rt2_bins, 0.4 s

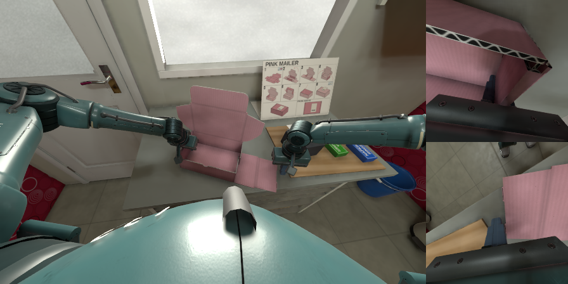R 426 -231 29, -2 -11 -99, 5 99 -11, 0. L 504 171 21, 40 -6 -91, 13 99 0, 10. Base. Head 7 49. Camera 103 9 532, 66 9 -75, 13 -99 0

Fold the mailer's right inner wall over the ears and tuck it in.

0 128 127 113 127 128 127 255 128 128 128 128 128 128 235 128 128 128 128 128
